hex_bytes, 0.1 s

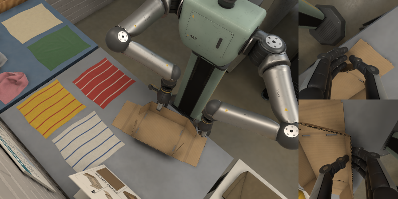R 156 1157 624, -9 98 -19, 42 21 88, 0, tips 0 -5 144, 23 10 146, 0 10 145, -23 9 145. L 360 1146 500, 3 100 5, 12 5 -99, 3, tips 0 11 145, 23 -10 147, 0 -10 147, -23 -10 147. Base. Camera 1202, 7 86 50, 100 -8 0

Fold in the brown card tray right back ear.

800800800800800800FFF8008008008008008008008008008008008007A782B7E67ED7EF8DBF94800800800800800800800800800800800800800800800
